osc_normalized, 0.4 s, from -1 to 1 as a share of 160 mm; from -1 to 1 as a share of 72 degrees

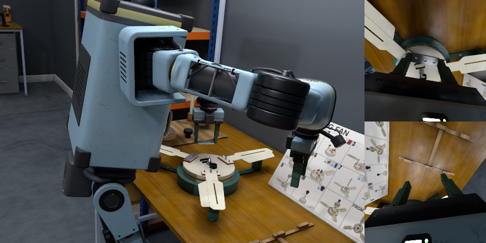R 381 -379 205, 0 0 -100, -76 -65 0, 74. L 305 69 136, 0 -1 -100, 97 -25 0, 63. Base. Camera -259 -1112 668, 34 88 -34, 94 -34 6

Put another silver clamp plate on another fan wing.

[0.000, 0.000, 0.000, 0.000, 0.000, 0.000, -0.34, -0.154, -0.548, 0.006, -0.004, 0.006, -0.043, 0.08, 0.000, 0.000, 0.000]
